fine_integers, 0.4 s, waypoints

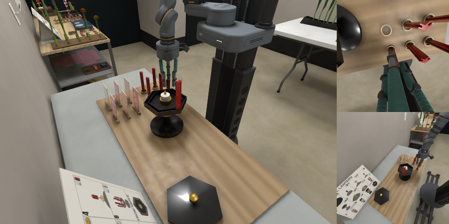R 391 30 122, 0 0 -100, 50 -87 0, 36. Base. Camera 809 723 594, -39 -67 -63, -85 53 -3
39113,3031,12235,-30347,-8071,-4,3562,0,0,0

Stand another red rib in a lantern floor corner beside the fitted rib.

39046,2956,12235,-30346,-8069,-4,0,-4,5,0
